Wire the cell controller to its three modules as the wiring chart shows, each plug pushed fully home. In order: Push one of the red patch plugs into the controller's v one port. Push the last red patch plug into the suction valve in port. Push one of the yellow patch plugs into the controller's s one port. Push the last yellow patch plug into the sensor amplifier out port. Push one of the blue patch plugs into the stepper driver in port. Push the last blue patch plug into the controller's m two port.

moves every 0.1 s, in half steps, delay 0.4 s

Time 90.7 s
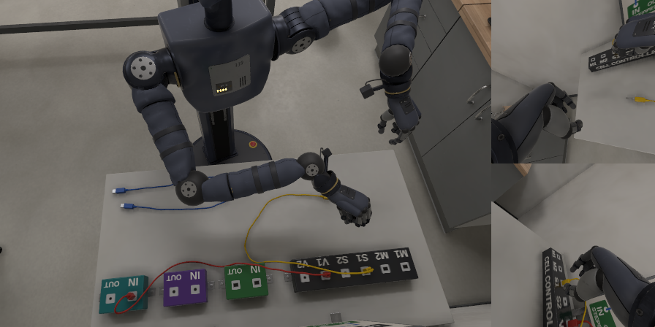C565 R577711305524586456584459465014t515526624i516568626m506544574r490540566l478539559e467696321 L603690359500600500443500582014t515474624i515433626m506456575r490460566l479461560e613640457

R481508531521524483500e500534520
R480510533522524484500e500536523
R478510531522524484500
R480512530521522483500
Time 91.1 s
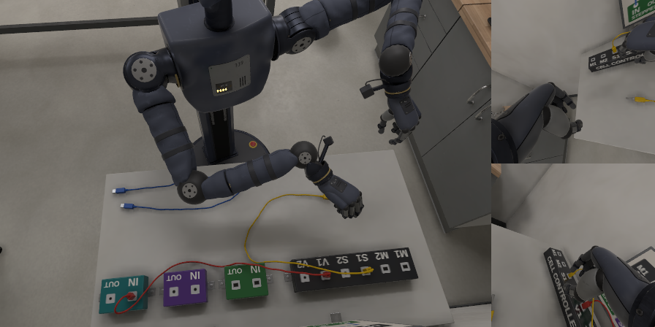C565 R573712311528589464572455447014t515526624i516568626m506544574r490540566l478539559e466703324 L604690359500600500443500582014t515474624i515433626m506456575r490460566l479461560e613640457

R480514530521522483500
R480516530522524484500e499530524
R482518529522524484500e498518516
R484520528521524483500e497516513
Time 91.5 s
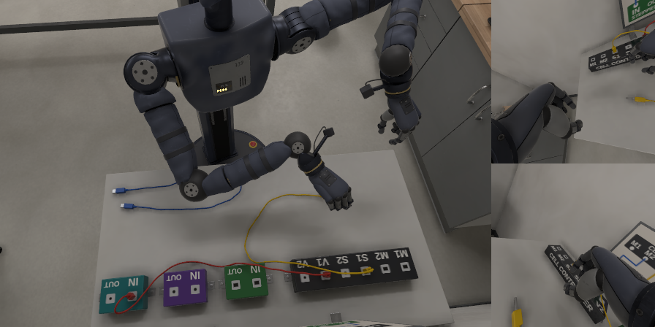C565 R569714319534590473555458428014t515526624i516568626m506544574r490540566l478539559e465711330 L604690359500600500443500582014t515474624i515433626m506456575r490460566l479461560e613640457

R483522525521524483500e495520516
R483526525522524484500e496518515
R486530525522524484500e495518516
R490532520521524483500e495520519
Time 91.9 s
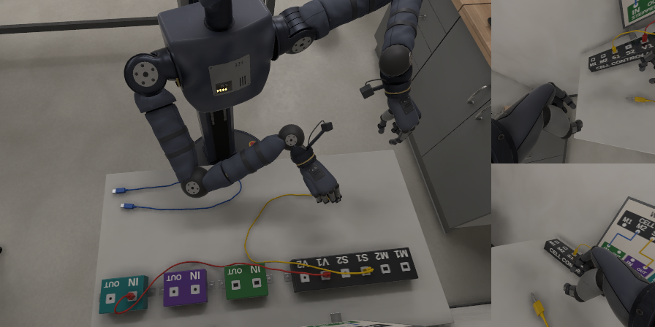C565 R565717325542589481535465413014t515526624i516568626m506544574r490540566l478539559e465717334 L604690359500600500443500582014t515474624i515433626m506456575r490460566l479461560e613640457

R492534517521524483500e493518515
R495538514522522484500e493518515
R497538508522522484500e494518518
R501536506521522483500e495512514
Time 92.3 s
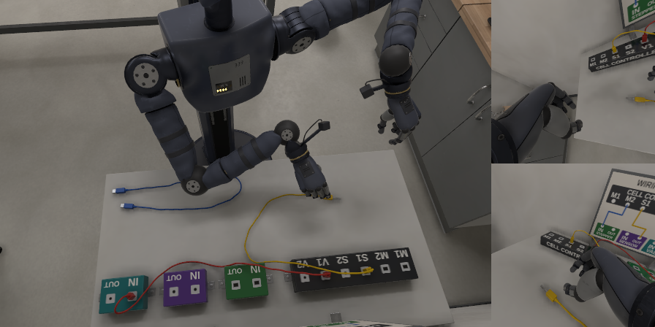C565 R562724331552585487512478403014t515526624i516568626m506544574r490540566l478539559e463721338 L604690359500600500443500582014t515474624i515433626m506456575r490460566l479461560e613640457

R503530502517520485500e497506508
R503528500512514491500e498508509
R503526500
R503520500
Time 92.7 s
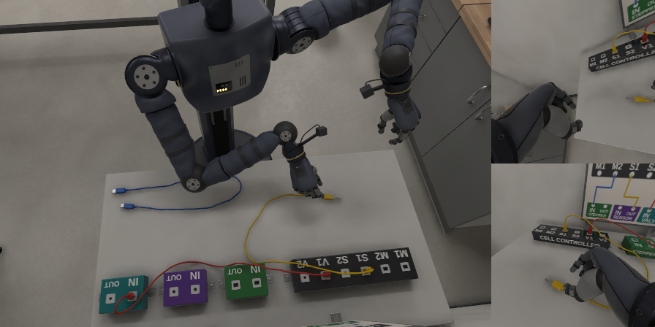C565 R562731333560580491495493400014t515526624i516568626m506544574r490540566l478539559e462725341 L604690359500600500443500582014t515474624i515433626m506456575r490460566l479461560e613640457

R500510500
hold
hold
hold
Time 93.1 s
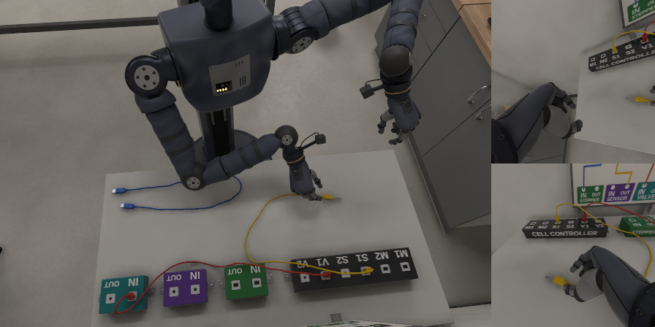C565 R563737334563577492487500401014t515526624i516568626m506544574r490540566l478539559e462726343 L604690359500600500443500582014t515474624i515433626m506456575r490460566l479461560e613640457

hold
hold
R501498498
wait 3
R506506499501500498500e502496494
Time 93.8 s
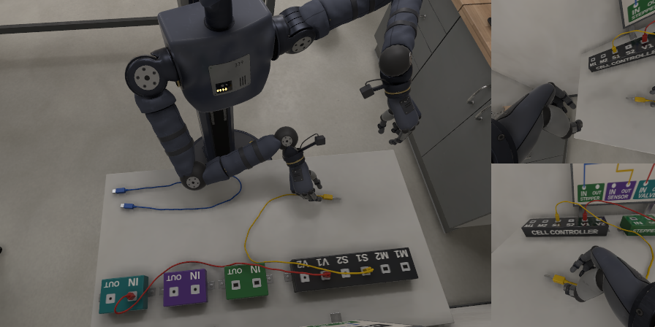C565 R563738334563577492487500401014t515526624i516568626m506544574r490540566l478539559e462726343 L604690359500600500443500582014t515474624i515433626m506456575r490460566l479461560e613640458

R513514500e506490489
R520522497e510484487
R522528497e513482487
R518524499e510484487
R510514500t500505500i500494500e507488488
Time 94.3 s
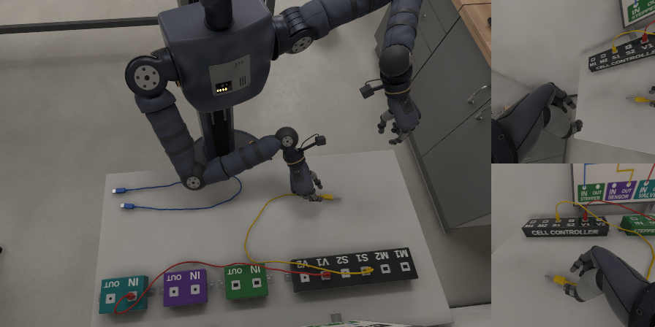C565 R564739333564577492487501401014t515526624i516568626m506544574r490540566l478539559e462725342 L603690359500600500443500582014t515474624i515433626m506456575r490460566l479461560e613640457

R503506500e503488487
R501504498t500505500i500493500e501488488
Rt500505500i500493500e500492493
Rt500504500i500493500
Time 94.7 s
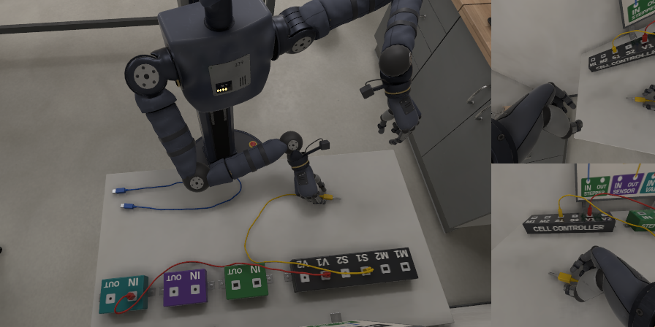C565 R568744333564577492487501401014t515526624i516567626m506544574r490540566l478539559e465722339 L604690359500600500443500582014t515474624i515433626m506456575r490460566l479461560e613640457

Rt500503499i500495498
Rt501508497i502491496m500500498r500500498l501500499
Rt501514495i502486494m500500497r500500497l501500497
Rt501516495i502486495m500500497
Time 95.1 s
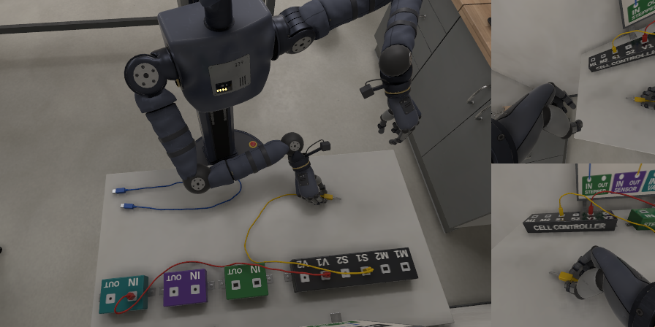C565 R568744333564577492487501401005t515532625i515560627m506544574r490540566l478539559e465720338 L603690359500600500443500582014t515474624i515433626m506456575r490460566l479461560e613640457

R500494500m500500497r500500497l501500497
R500474500498496503500m500500497r500500497e506478482
R496448499493492510500m500500497r500500497l500500498e510462470
R480430487488488519500m500500497r500500497l500500498e504456462
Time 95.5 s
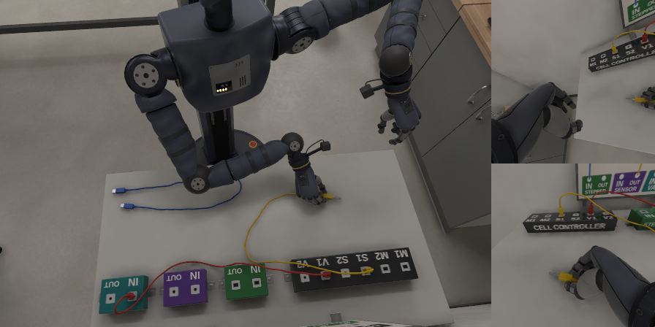C565 R568745333564577492487501401004t515532624i516558625m506544572r490540564l479540557e465720338 L604690359500600500443500582014t515474624i515433626m506456575r490460566l479461560e613640457

R463424476486484525500e493452454
R444436467486482527500m500500497r500501497l500501498e472452448
R432454460486482527500e453456449
R424468454485482526500m500500497l500501498e441460452
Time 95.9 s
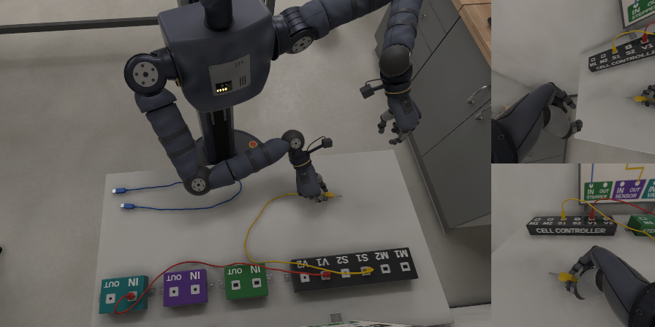C565 R567737333560580492491496400004t515533624i516558626m506544568r491540560l479540555e467714332 L604690359500600500443500582014t515474624i515433626m506456575r490460566l479461560e613640457

R423478453485482526500r499501499e433462456
R423482453485480529500e429460461
R421484455485480529500e427460467
R420486453485482526500t502514496m500501499r500502499l500501499e424458472
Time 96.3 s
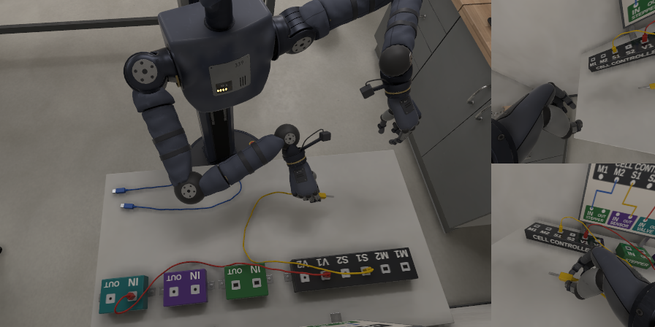C565 R554725325544589489506485401004t515533624i516558626m506544565r491541557l479541552e457704321 L604690359500600500443500582014t515474624i515433626m506456575r490460566l479461560e613640458

R420486453485482526500
R421484455486482527500
R421484455486482527500
R421484455485482526500e419456493
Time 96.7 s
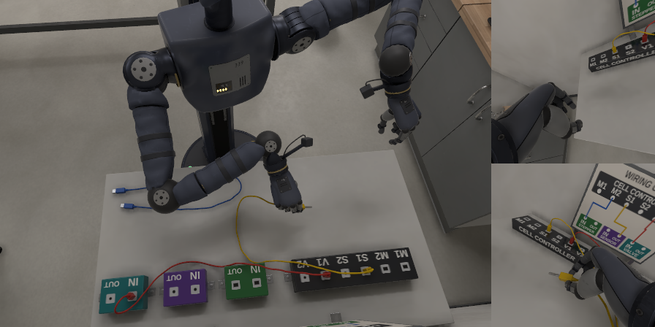C565 R534721313525595482527476407004t515533624i516558626m506545563r490542556l478541551e441695314 L604690359500600500443500582014t515474624i515433626m506456575r490460566l479461560e613640458

R421486455484482528500e420454499
R419486455485482529500e420458506
R420486453485482526500e419462513
R421488455485482526500
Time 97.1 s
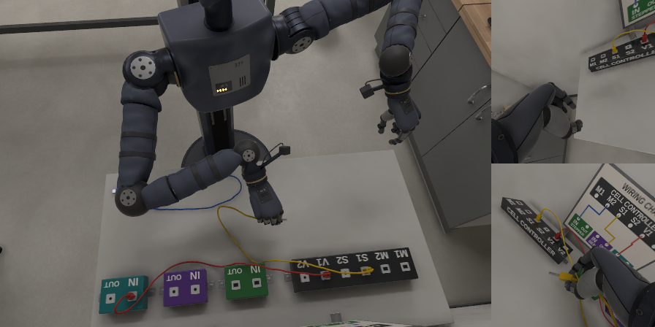C565 R516718302509596474544473415004t515533624i516558626m506545563r490543556l478542550e423686311 L604690359500600500443500582014t515474624i515433626m506456575r490460566l479461560e613641458

R420486456485482526500
R420486456486482527500
R420488456486482527500
R419488455485482526500e430470539
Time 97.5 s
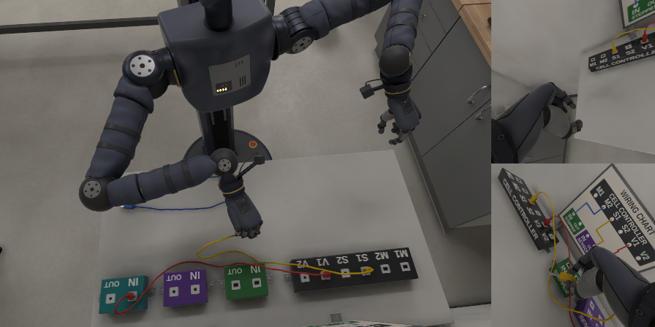C565 R498715292493592462561474425004t515533624i516558626m506545563r490543556l478542550e406678314 L603690359500600500443500582014t515474624i515433626m506456575r490460566l479461560e613640458

R420488453485482526500
R420490453485482526500
R421496452485482526500
R423508449484482528500
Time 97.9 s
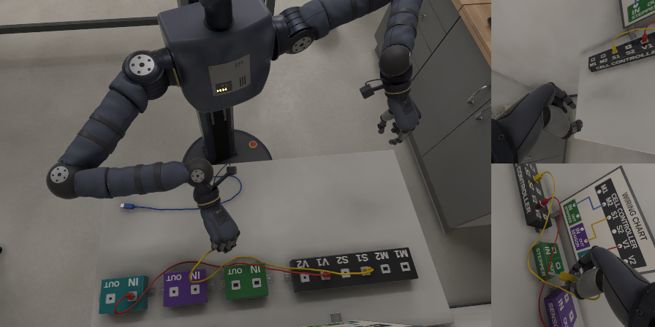C565 R482712283482586452574480436004t515533624i516558626m506545563r490543556l478542550e389672321 L603690359500600500443500582014t515474624i515433626m506456575r490460566l479461560e613640458

R429520445485482526500
R447530451487484523500
R465536460489488517500
R481532473494494511500
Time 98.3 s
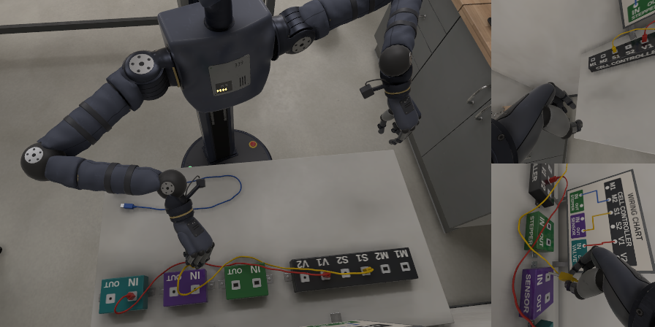C565 R464710271473575440585489449004t515533624i516558626m506545563r490543556l478542550e377669331 L603690359500600500443500582014t515474624i515433626m506456575r490460566l479461560e613640458

R491524483498498503500
R498512493
hold
hold
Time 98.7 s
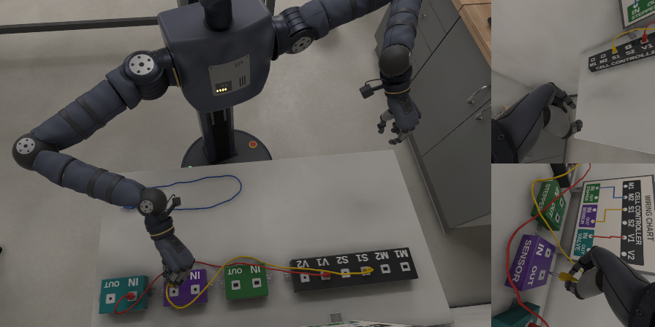C565 R453716261469565430591499459004t515533624i516558626m506545563r490543556l478542550e373670334 L603690359500600500443500582014t515474624i515433626m506456575r490460566l479461560e613640458

R500504500
R500508500497500500500
R500510500
R502510501
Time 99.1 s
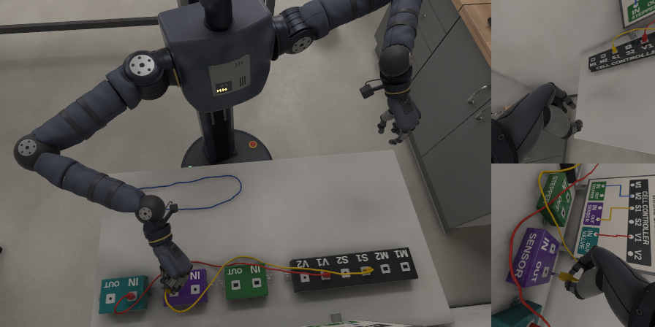C565 R453719260469564430591499459004t515533624i516558626m506545563r490543556l478542550e373670334 L603690359500600500443500582014t515474624i515433626m506456575r490460566l479461560e613640457

R500512500
R500514500
R500510500
hold
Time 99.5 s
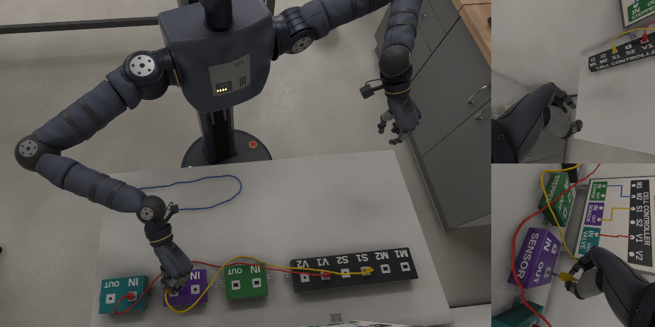C565 R453721260469563429591499459004t515533624i516558626m506545563r490543556l478542550e374671334 L603690359500600500443500582014t515474624i515433626m506456575r490460566l479461560e613640457

hold
hold
R500506500t503525490i504477489m500499501r500500501l500500501
R500512500t505537481i507465480
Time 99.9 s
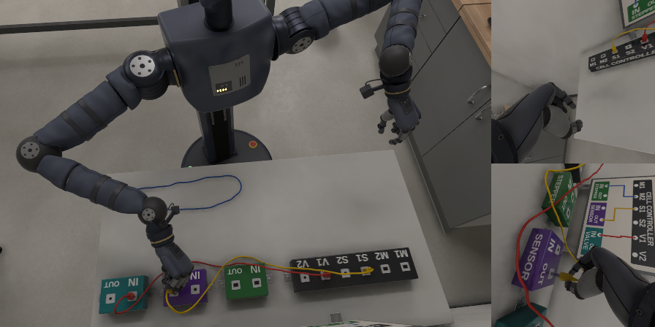C565 R453723260469563429591499459004t515533624i516558626m506545563r490543556l478542550e374672334 L603690359500600500443500582014t515474624i515433626m506456575r490460566l479461560e613640457

R497518500t505539479i507462477e501498498
R493526502t506539479i506462477m500500499r500500499
R492534501
R490534500t507538480
R489538501t508537480
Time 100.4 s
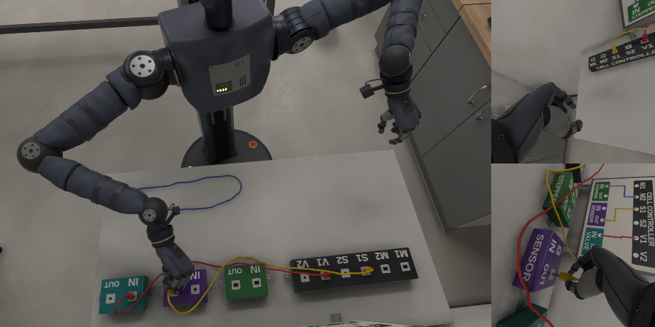C565 R453724260469563429591498459002t514534624i517558625m506544564r490543557l478542551e374672334 L604690359500600500443500582014t515474624i515433626m506456575r490460566l479461560e613640457

R490540500
R491534498
R493530500
Rt508536481i509460476
